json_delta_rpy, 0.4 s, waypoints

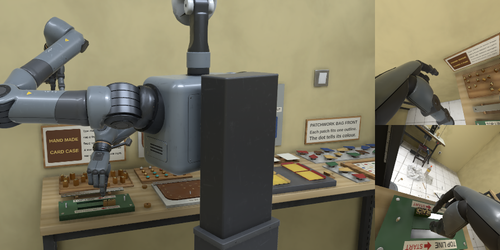R 423 120 68, 0 2 -100, -71 71 1, 11, tips 16 27 123, 25 64 125, 6 45 63, -14 43 56. L 569 208 414, 0 0 -100, -100 0 0, 71, tips 17 13 122, 29 -105 124, 6 -44 75, -13 -40 67. Base. Camera -787 705 578, 76 -61 -21, -62 -78 0

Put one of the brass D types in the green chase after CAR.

{"right": {"position": {"x": 82.6, "y": -22.5, "z": 7.2}, "rotation": {"roll": 4.3, "pitch": -1.8, "yaw": -26.5}, "grip": 0.13, "thumb": {"thumb_x": 0.0, "thumb_y": -1.5, "thumb_z": 1.0}, "index": {"index_x": 0.0, "index_y": 2.5, "index_z": 0.0}, "middle": {"middle_x": 0.0, "middle_y": -1.0, "middle_z": 9.9}, "ring": {"ring_x": 0.2, "ring_y": -2.0, "ring_z": 9.0}}, "left": {"position": {"x": 0.4, "y": -0.6, "z": -0.1}, "thumb": {"thumb_x": 0.0, "thumb_y": -0.3, "thumb_z": 0.1}, "index": {"index_x": 0.1, "index_y": -0.1, "index_z": 0.0}, "middle": {"middle_x": 0.0, "middle_y": -0.3, "middle_z": 0.3}, "ring": {"ring_x": 0.2, "ring_y": 0.0, "ring_z": -0.1}}}
